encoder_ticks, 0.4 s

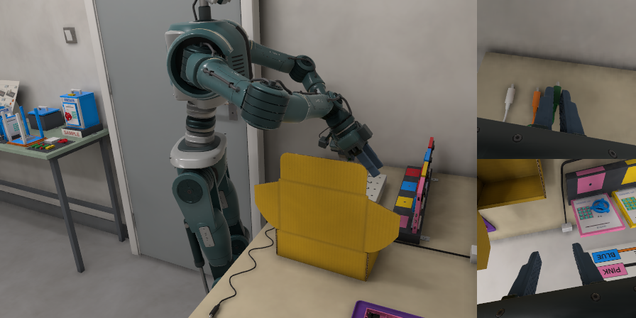R joints 76 56 -97 117 34 -76 92, 509 -272 240, 60 -23 -77, 34 94 -2, 46. L joints 71 16 -122 68 48 -81 -42, 524 243 62, 30 63 -72, 89 -45 -3, 10. Torso joints 502. Base. Camera 281 -1260 676, -13 92 -38, 99 12 -6
2914,2687,949,3377,2430,1180,3092,46,2853,2231,665,2827,2596,1128,1574,10,502,0,0,2048

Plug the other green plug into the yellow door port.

2914,2687,949,3377,2430,1180,3092,46,2826,2240,663,2789,2575,1177,1578,0,502,0,0,2048
